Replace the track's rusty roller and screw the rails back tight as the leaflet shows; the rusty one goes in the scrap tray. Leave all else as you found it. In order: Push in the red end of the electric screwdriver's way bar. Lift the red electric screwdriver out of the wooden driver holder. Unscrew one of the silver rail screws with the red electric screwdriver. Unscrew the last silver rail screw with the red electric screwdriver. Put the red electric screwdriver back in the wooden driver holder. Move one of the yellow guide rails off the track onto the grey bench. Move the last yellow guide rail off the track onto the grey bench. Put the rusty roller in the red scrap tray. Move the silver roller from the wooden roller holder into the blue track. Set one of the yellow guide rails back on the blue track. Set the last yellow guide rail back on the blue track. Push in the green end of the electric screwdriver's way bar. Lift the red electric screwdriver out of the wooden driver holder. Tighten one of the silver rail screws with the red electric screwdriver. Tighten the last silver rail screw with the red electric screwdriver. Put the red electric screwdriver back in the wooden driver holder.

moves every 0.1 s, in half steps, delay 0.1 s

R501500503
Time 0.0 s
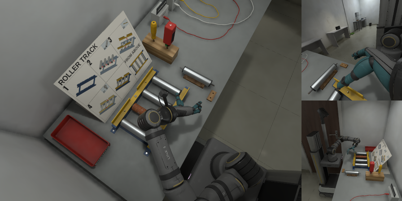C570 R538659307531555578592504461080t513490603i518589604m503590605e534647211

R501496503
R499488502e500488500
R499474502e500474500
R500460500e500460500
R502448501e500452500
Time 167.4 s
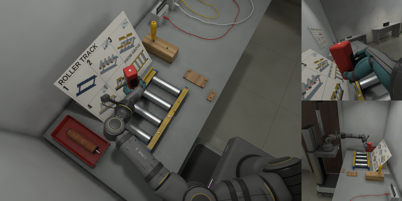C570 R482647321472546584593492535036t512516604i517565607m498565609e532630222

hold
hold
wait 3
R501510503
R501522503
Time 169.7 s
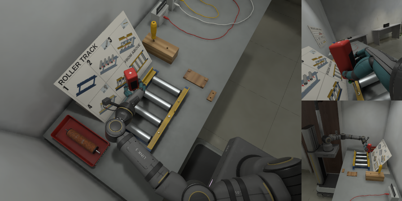C570 R482652322472545585593491535036t515516604i518565607m499564609e532633223

R499510502
R499512502
hold
hold
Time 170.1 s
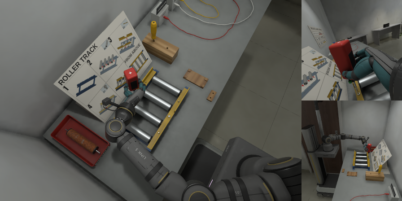C570 R482652321472545585593491535036t515516604i518565607m499564609e532633223

R499512504
hold
hold
hold
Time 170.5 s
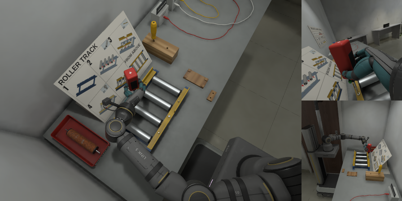C570 R482652322472545585593491535036t515516604i518566607m499565609e532633223

R499514502
hold
hold
R499514504
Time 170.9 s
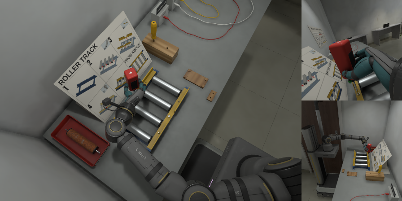C570 R482652321472545585593491535036t515517604i518566607m499565609e532634223

hold
R499516504
hold
hold
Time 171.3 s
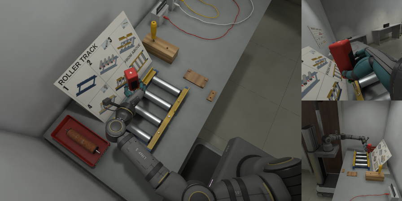C570 R482653322472545585593491535036t516517604i519566607m499565609e532634223

hold
hold
hold
hold
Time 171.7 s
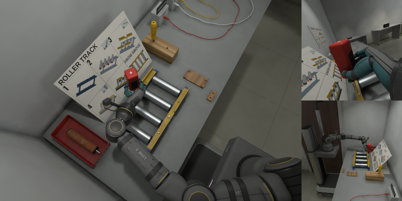C570 R482653322472545585593491535036t516517604i519566607m500565609e532634223

hold
hold
hold
hold
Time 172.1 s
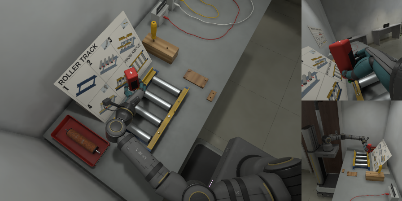C570 R482653322472545585593491535036t516517604i519566607m500565609e532634223

R497514503
R497510503
R497504503
R499500504
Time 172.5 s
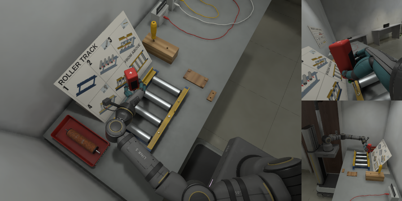C570 R482652322472545585593491535036t516517604i518566607m499565609e532634223

R499496504
R499494502
R499492502
R502490501
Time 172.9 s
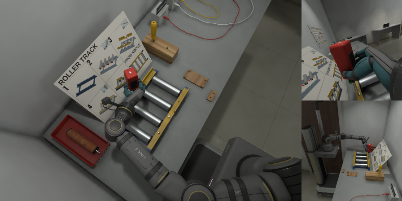C570 R482652322472546584593491536036t514517604i517566607m499565609e532633223

R502486501
R502484501
R502482501
R502484501
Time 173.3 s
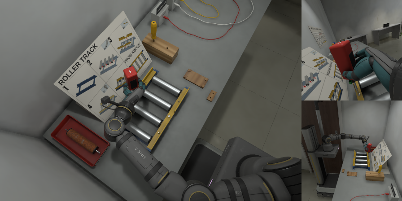C570 R481650322472546584593491536036t513517604i517566607m498565609e532632223

R502486501
R502488501
hold
hold
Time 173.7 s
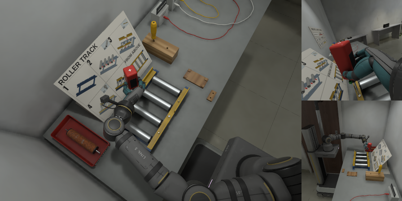C570 R482648322472546584593491535036t513517604i517566607m498565609e532631223

hold
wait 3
R504506506
R505516510
R505522510e502522505
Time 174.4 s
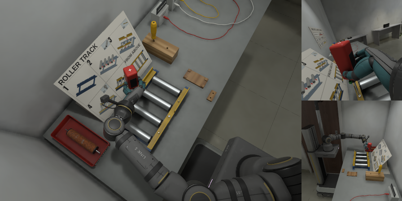C570 R482648322472546584593491536036t513517604i517566607m498565609e532631223

R504522506e500520504
R504520501
R504518501
R502512501
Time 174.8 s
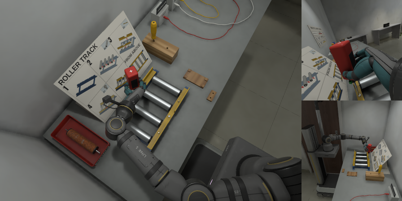C570 R482652323472546584593491536036t513517604i517566607m498565609e532634223

hold
hold
hold
hold
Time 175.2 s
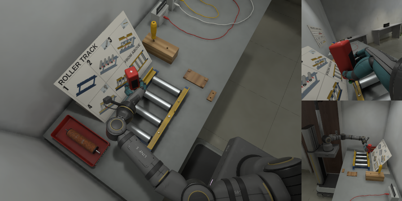C570 R482653323472546584593491536036t514517604i518566607m499565609e532634223

hold
hold
R499506502
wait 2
R501508503
hold
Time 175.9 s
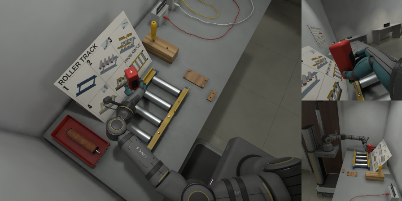C570 R482653323472546584593491536036t514517604i518566607m499565609e532634223

hold
hold
R499508502
R499510502
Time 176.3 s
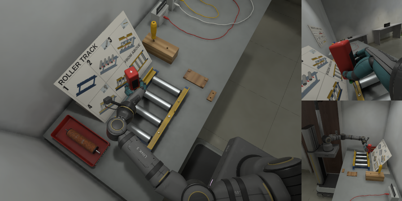C570 R482653323471546584593491537036t513517604i518566607m499565609e532634223

hold
hold
hold
R501512503
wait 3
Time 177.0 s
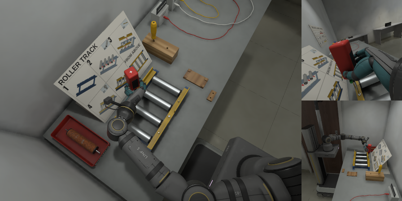C570 R482653323470545584592492537036t513517604i519566607m499566609e532634222

R501512503
hold
R501514503
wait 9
R502510505498498499500
R502506505498492499500
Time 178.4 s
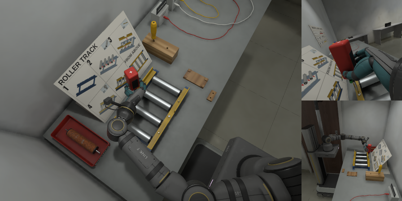C570 R482653323470545584592491538036t514517604i519566607m500566609e532635222

R502502505498488499500
R502498505498486499500
R502496505500486500500
R503496503500486500500
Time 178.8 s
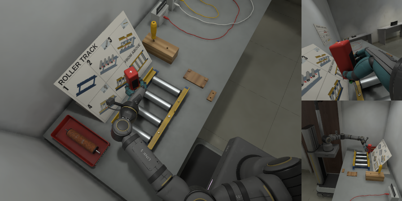C570 R482653323464546581589491545036t514517604i518566607m499565609e533634219

R502494501
R502490501
R502486501
R502480501
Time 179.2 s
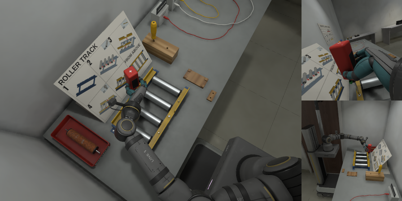C570 R482652323460546579587491549036t513517604i517566607m498565609e534634216

R503468499
R508456495
R534458479500504500500
R563466460502510501500
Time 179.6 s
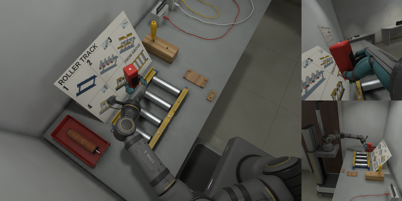C570 R483647322460546579587491549036t513517604i517566607m498565609e534631215

R584478443503514499500
R596484434504516500500
R601488432505518498500
R604488431505518498500
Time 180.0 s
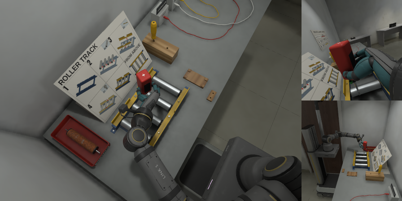C570 R497643313466545582590490543036t513517604i517566607m498565609e539630203

R601490434503518499500
R595490436503516499500
R583494446503514499500
R566498457503512499500
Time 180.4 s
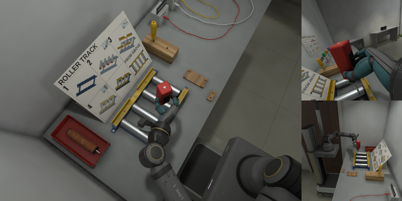C570 R516641300475543586594489533036t513517604i517566607m498565609e551631187

R545508472
R525516486501506498500
R512518496
R504516500
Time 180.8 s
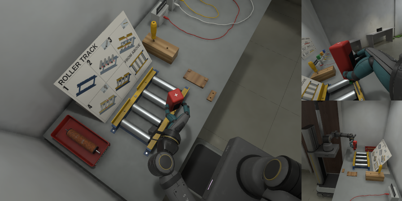C570 R521643296478543588595488530036t513517604i517566607m498565609e555633184

hold
hold
hold
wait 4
R499512502
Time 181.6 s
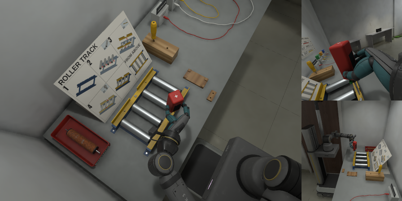C570 R522645296479543588595488529036t513517604i517566607m498565609e555634184

R497524503
R497530503
R497526503
R499522502
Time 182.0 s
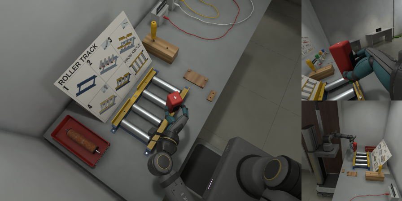C570 R521649296479543588595488529036t513517604i517566607m498565609e555636185

R501520503
R501520503
R499518502
R499516502
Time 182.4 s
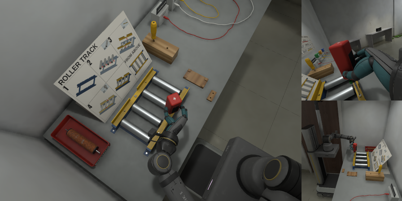C570 R521652296479542588595487529036t514517604i518566607m499565609e555637185

hold
hold
R499510504
hold
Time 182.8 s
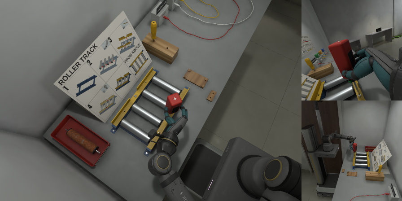C570 R521652296479542588595487529036t516517604i519566607m499565609e555638185

R499510504
hold
hold
R499512504
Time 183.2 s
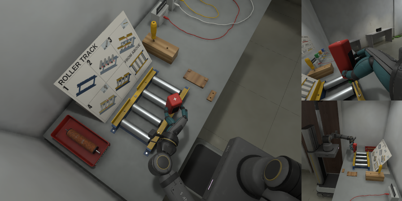C570 R521652296479542588595487529036t516517604i519566607m499565609e556638185

hold
hold
hold
hold
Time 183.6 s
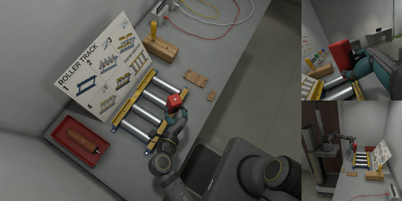C570 R521653296479542588595487529036t516517604i519566607m499565609e556638185

R496512505
hold
hold
hold
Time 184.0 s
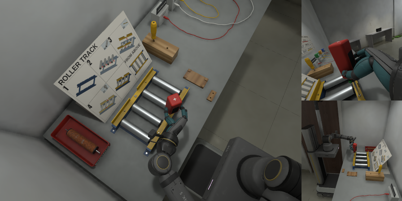C570 R521653296479542588595487529036t516517604i519566607m499565609e556638185

R499512504
hold
hold
hold
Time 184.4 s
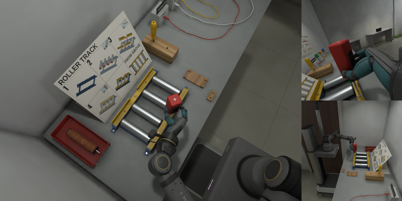C570 R521653296479542588595487529036t516517604i519566607m499565609e556638185

hold
R498512506
hold
hold
